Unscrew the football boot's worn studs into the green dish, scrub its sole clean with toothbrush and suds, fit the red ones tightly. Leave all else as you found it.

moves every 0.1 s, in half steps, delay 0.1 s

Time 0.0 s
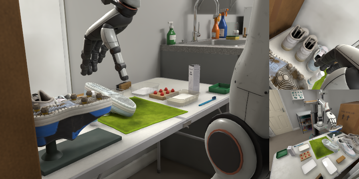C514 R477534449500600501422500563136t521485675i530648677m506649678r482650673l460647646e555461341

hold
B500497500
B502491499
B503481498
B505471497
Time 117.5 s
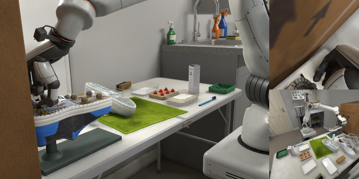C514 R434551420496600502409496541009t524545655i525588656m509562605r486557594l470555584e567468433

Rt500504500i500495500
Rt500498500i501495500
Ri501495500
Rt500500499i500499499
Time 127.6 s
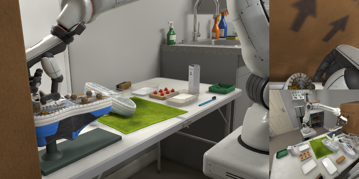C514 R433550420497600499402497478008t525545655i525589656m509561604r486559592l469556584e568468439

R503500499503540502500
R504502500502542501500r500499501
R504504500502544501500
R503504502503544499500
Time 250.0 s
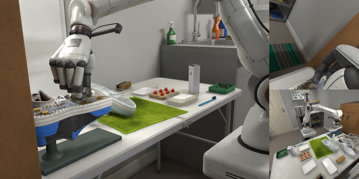C514 R462551434499600497488497401002t524549655i526581657m510564589r486561580l468559573e562471450

R503488502500556500500t500498500i500502500
R505488503502572501500t501498500i500503500
R504494505502580501500t501497500i500504500m500500501r500500501l500500501
R504496505501578503500t500497500i499506500m500499507r500500504l500500504
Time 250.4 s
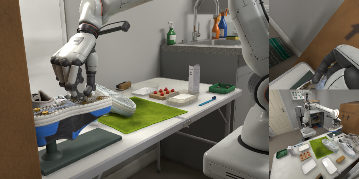C514 R463550434499600498449497414005t524547655i526583657m510564589r486561580l468559573e577464447

R502496504501574503500t500499500m500497510r500497508l500499505
R503496502502566504500m499498511r500498505l501498505
R505496503502560504500m499500508r500496506l501499503
R503496502502552504500m500501505r500497505l501500502
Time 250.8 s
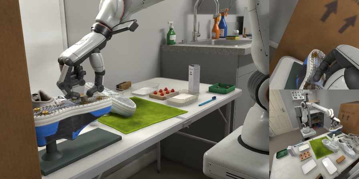C514 R463550434498600498415497447008t524545655i525589657m509561599r486559587l468558578e588462444

R503496502503546502500i500499499m500501503l501500502
R502496501502542501500r500500503l500500502
R502496501501540503500m500500501r500501502l500500502
R503496502502538501500m500500501l500500502
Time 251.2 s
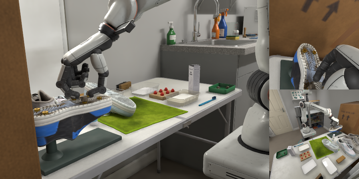C514 R463550434497600499401497483008t524545655i525588656m509562605r486556593l469557581e597460442

R503496502502536501500r500501501
R502496501503536502500l501499501
R502496501502538501500l501499501
R502496501502544501500
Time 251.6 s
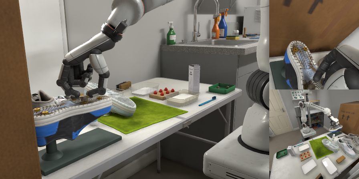C514 R463550434497600500401497511008t524545655i525588656m509562605r486557594l469557583e599460441

R502498501502548501500l500499501
R503498499503556499500
R502496501503564499500
R502496501503576502500
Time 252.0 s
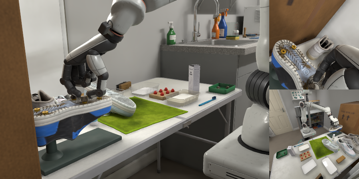C514 R464550434497600501410497543008t524545655i525588656m509562605r486557594l469556584e597460440

R502498501502588501500
R501498498503592499500
R501498498503592499500
R502502497503592499500
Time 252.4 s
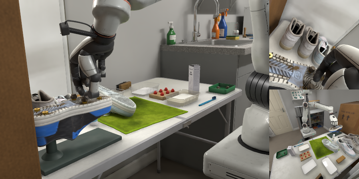C514 R464549435497600502452497588008t524545655i525588656m509562605r486557594l469556584e583463435

R501506498501594498500
R500508496500588496500
R499508497499576497500
R500506500501546498500
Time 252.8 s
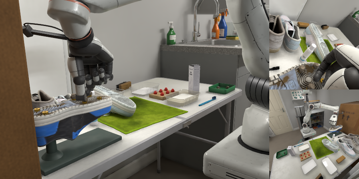C514 R465550434499600504518497598008t524545655i525588656m509562605r486557594l469556584e562472428

R501502503501518498500
R502500501
hold
Rt500502500i500498500
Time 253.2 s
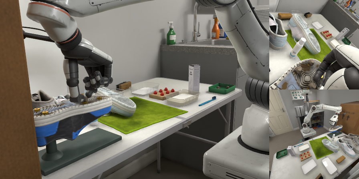C514 R465551434501600504538496592008t524545655i525588656m509562605r486557594l469556584e555476427

Rt500505500i500495500
hold
Rt500504500i500495500
Rt500498500i501495500
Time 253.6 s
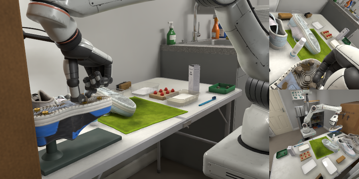C514 R465551434501600504538496592003t524549655i525585657m509562605r486557594l469556584e555476427

Rt500499499i500499499
Rt501503498i501497498m500500498r500500498l501500499
Rm500500496r500500496l501501497
R502498501500496500500i500496499m500500495r500500496l501501496
R502498501500474500500m500500495r500500496l501501496
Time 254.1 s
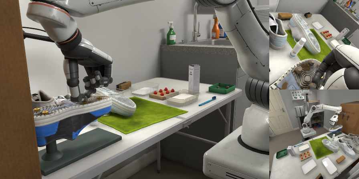C514 R465551434501600504538496593002t524549654i526583656m509562602r486557591l470556582e555476427

R501498503500446500500t500504499m500500495r500500496l500501497
R502498504500424500500m500500496r500500496l500501497
R502498504499412502500t500504499i501496498m500500496r500501496l500501497
R502498504499408502500t500505498i501495497m500501496r500501496l500501497
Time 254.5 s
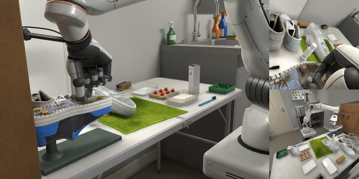C514 R464551434501600504502496600001t525549654i526582657m509562597r486557587l470557578e565470429

R501498503499406502500t500506498i501494497
R501498503499406502500m500501498r499502498
R501498503499408502500t500507498i501493497l500500499
R501500503499416502500t500507497i501492496r499502499
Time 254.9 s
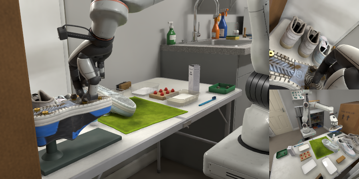C514 R464551434499600503437497578001t525550654i526582657m509563593r486559583l469558575e586462436

R502500501498428503500m500500499r500501499
R502500501498438503500t501508496i502491495r500501498l501500499
R502500501499448502500i502490495m500500498l501501499
R502500501499456502500
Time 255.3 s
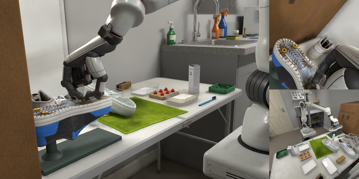C514 R463551435497600502404497527001t525550654i526582657m509563591r486560581l469558574e598460441

R500500500497462501500
R500500500497464501500
R502500501499464502500m500501499r500501498l500500499
R500498500499466502500
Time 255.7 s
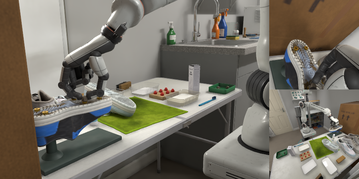C514 R463551435497600501400497500001t524550654i526582657m509563590r486561581l469559573e598460441

R500498500500464500500
R500500500498462499500
R501500498498458499500
R501500498498454499500
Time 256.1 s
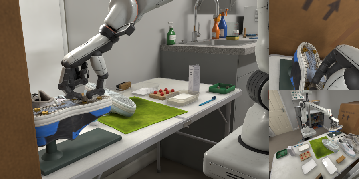C514 R463551435497600500405497469002t525550654i526582657m509564589r486561579l469559572e593461442

R501500498499448502500
R501498498499440502500
R501498498498434499500
R501500498498428499500
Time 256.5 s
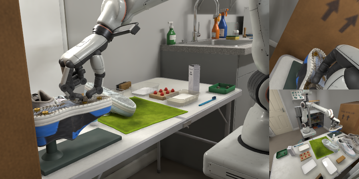C514 R463551434497600499422497438002t525550654i526582657m509564589r486561579l469559572e586462444

R501500498498422499500
R502500497499422497500
R502500497499430497500
R503500499499454497500
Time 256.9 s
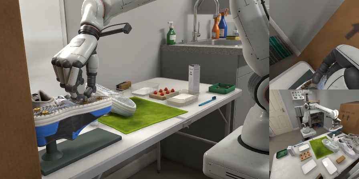C514 R462551434498600498468497405002t525549654i526581657m509564589r486561579l469559572e569468448

R503500499499482497500
hold
hold
R503498499t500506498i501495497
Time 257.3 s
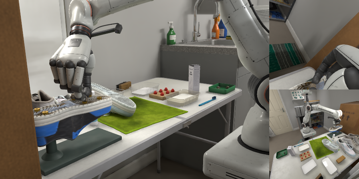C514 R462551434499600497488497401002t525549654i526581657m509564589r486561579l469559572e562471450

R503496499500504500500t500501500i500499500
R503492502502528501500t500499500i500501500
R503488502502554501500t500498500i500502500
R505488503502572501500t500498500i500503500
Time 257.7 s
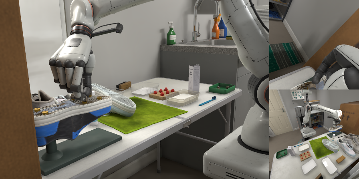C514 R462551434499600497480497402003t525548655i526581657m509564589r486561579l469559572e564470449

R504494505502578501500t500497500i499505500m500499502r500499501l500499501
R504496505501576503500i499505500m500499507r500498506l501498505
R505496503502572504500t500499500m500497510r500498505l501498504
R503496502502564504500m500498510r500498509l501498507
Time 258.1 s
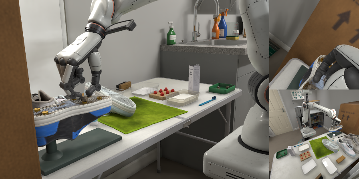C514 R463550434499600497432497427008t525545655i525587657m509563592r486560581l469558574e581463446

R503498502502558504500m500500508r500500506l500499505
R503498502503552502500m500500503r499501505l500500504
R503496502503546502500m499501503r500500503l501500502
R502496504502542504500l501500502
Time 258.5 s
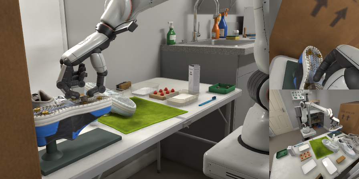C514 R463550434498600499407497464008t525545655i525588657m509561603r486559590l469556581e593461443

R503496502502540504500r500499502l501500502
R503496502502536501500m500500501r500499502l500500502
R503498502502536501500l500499502
R502498501503536502500m500500501
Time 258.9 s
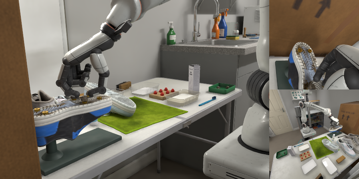C514 R463550435497600499400497496008t525545655i525589657m509562605r486558593l469556584e598460441

R503496499503536502500
R502498501502540501500l501500500
R502498501502546501500
R502498501503554499500
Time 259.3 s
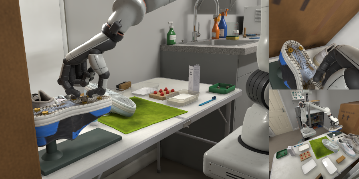C514 R463550435496600500403496526008t525545655i525589657m509561605r486557594l470555585e598460441

R502496501503564499500
R503496499503578499500
R503498499503588499500
R503498499503590499500
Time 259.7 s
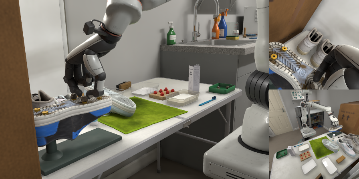C514 R464549434497600501424497565008t525545655i525589657m509561605r486557594l470555585e592461439

R501500498503592499500
R502502497503592499500
R502506497502590497500
R501508498502584497500
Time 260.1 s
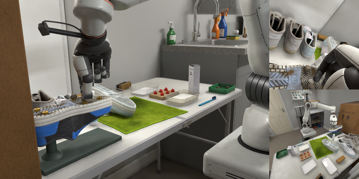C514 R464549434498600503482496598008t525545655i525589657m509561605r486557594l470555585e573466432

R499510497501572498500
R501506498499544497500
R502502501
hold
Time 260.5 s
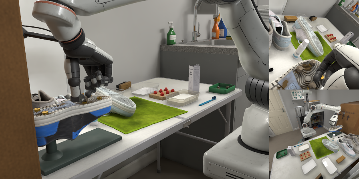C514 R464551433500600504533496594008t525545655i525589657m509561605r486557594l470555585e557475427

R502498501500500500500
hold
Rt500503500i500497500
Rt500505500i501494500
hold
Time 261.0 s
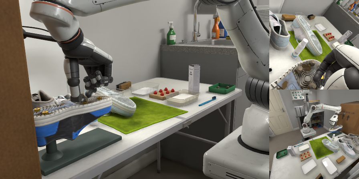C514 R465551434501600504533496594007t525546655i525588657m509561605r486557594l470555585e556475427

Rt500503500i501494500
Rt500498500i500494500
Rt500499499i500498499
Rt500502498i500497497m500500498r500500498l500500498
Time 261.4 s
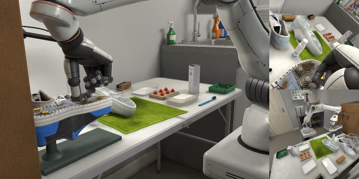C514 R464551434501600504533496594002t524549655i526582658m509561605r486557594l470555585e556475427

Rm500500496r500500496l500500496
R503500499500494500500t501504499i501495498m500500495r500500496
R502498501500468500500m500500495r500500496l501501496
R501498503500440500500t500505499m500500495r500500496l501501496
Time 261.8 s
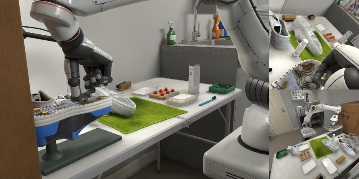C514 R465551434501600504532496595002t525549654i526582656m509562601r486557590l470555581e557475427

R502498504500422500500t500505498i501494497m500500496r500500496
R502498504499412502500t500506498i501493497m500500496r500501496l501501497
R501498503499408502500m500500496r500501496l500501497
R501498503499408502500t500507497i502492496m500501496l500501497
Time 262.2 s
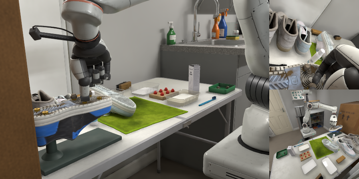C514 R464551434500600504478496597001t525549654i526582657m509562595r486557585l470557577e573466432

R501500503499410502500i502491496r499501498l500501498
R499500502499410502500t500508497m500502498r499502498
R500500500498418503500t500509496l500501499
R500500500498430503500
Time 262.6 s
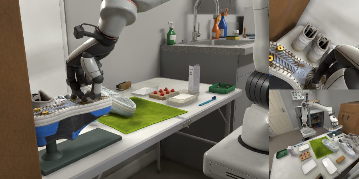C514 R464551435499600503416497554002t525550654i526582657m509564591r486559582l469558574e594461440

R500500500498442503500i501490495m500500499r500502498l500501499
R501500498499450502500
R502500501499458502500
R502500501499462502500
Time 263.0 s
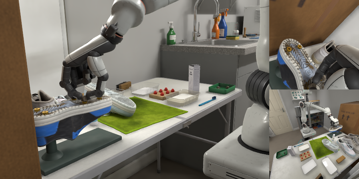C514 R463551435497600502401497515002t525550654i525582657m509564590r486561580l469560573e598460441

R503500499499464502500
R501500498497464501500
R501500498498464499500
R501500498500462500500
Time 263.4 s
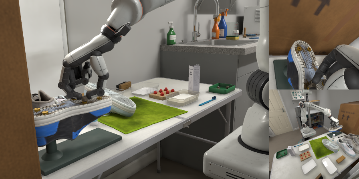C514 R463551435497600501401497487002t525550654i525582657m509564590r486561580l469560573e596460442

R501500498497458501500
R501500498497454501500
R501500498498448499500
R501500498498442499500
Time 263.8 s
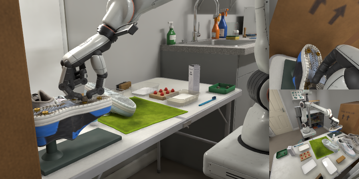C514 R463551435496600500411497455002t524550654i526582657m509564590r486561580l469560573e590461443

R501500498498436499500
R502500497498430499500
R502500497498422499500
R502500497498414499500
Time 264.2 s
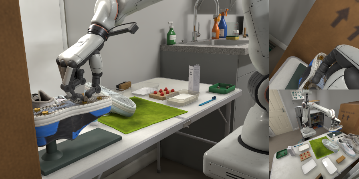C514 R462551434497600499437497422002t524550654i526581657m509564590r486561580l469560573e580464446

R502500497499416497500
R502500497499422497500
R504500498499444497500
R503500499500474496500
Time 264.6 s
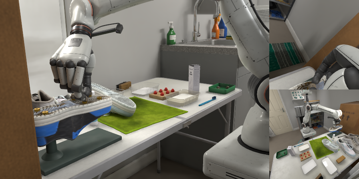C514 R462551433498600497500497400002t525549654i526581657m509564590r486561580l469560573e558474450

R503500499
hold
hold
R503498499t500505498i501495498
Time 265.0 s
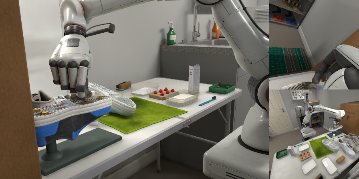C514 R462551433500600497506497400002t525549654i526581657m509564590r486561580l469560573e556475450

R504496500500504500500t501500500i500499500
R503492502500528500500t500499500i500501500
R503488502503554499500t500498500i500503500
R505490503502574501500t500498500i500503500
R504494505501584503500t500496500i499506500m500499503r500499502l500499502
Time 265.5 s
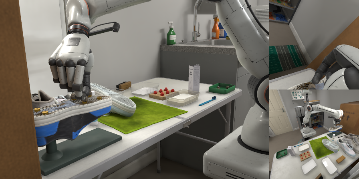C514 R462550433500600497487497401004t525548655i526582657m509564590r486561580l469560573e562471450

R503496507501584503500t500498500m500499508r500496505l501497504
R504496505502580504500m500498510r500496506l501497508
R505496503502572504500i500501499m500499510r500498508l500499505
R505496503502564504500m500500503l500500503
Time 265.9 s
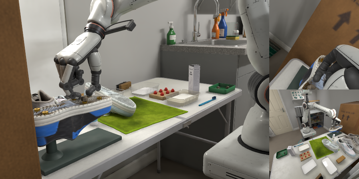C514 R462550434499600498432497426009t525545655i525588657m509562597r486557585l469557577e581463446

R505496503503558502500m500500503r500501505l501500502
R503496502503552502500m500500503r500500503l501500502
R503496502502548504500r500500503l500500502
R503498502502544504500m500501502l500500502
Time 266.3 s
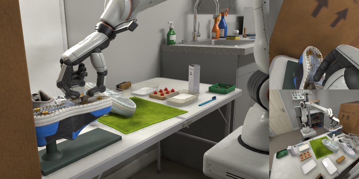C514 R463550434498600499407498463009t525545655i525588656m509561603r486557592l469556582e593461443

R503496502502540501500
R502496501502536501500l501499501
R502496501502536501500l501499501
R502498501502536501500
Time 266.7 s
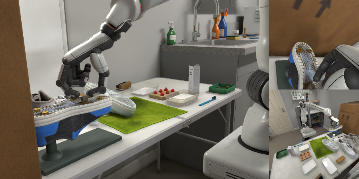C514 R463550434497600499400497492009t525545655i525588656m509562605r486557594l469556584e598460441

R502496501503538502500
R503496502503540502500
R503496502502546501500
R502498501503552499500
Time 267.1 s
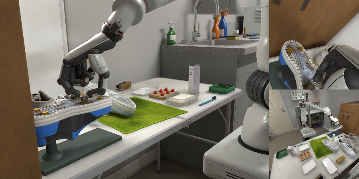C514 R464549434496600500402496521009t525545655i525588656m509562605r486557594l470555584e599460441

R502498501503564499500
R502498501502574501500
R503500499502586501500
R501502498503590499500
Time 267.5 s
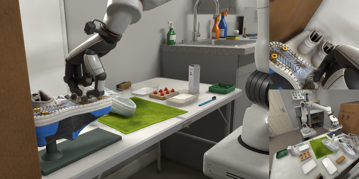C514 R464549435497600501428497569009t525545655i525588656m509562605r486557594l470555584e589461437

R501506498504586498500
R501508498504574498500
R501506498503548499500
R500500500501518498500
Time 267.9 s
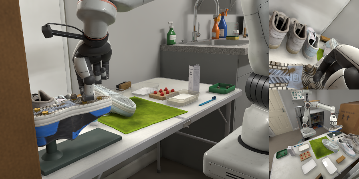C514 R464551434498600503475496597009t525545655i525588656m509562605r486557594l470555584e575465432

R502498501
hold
hold
hold
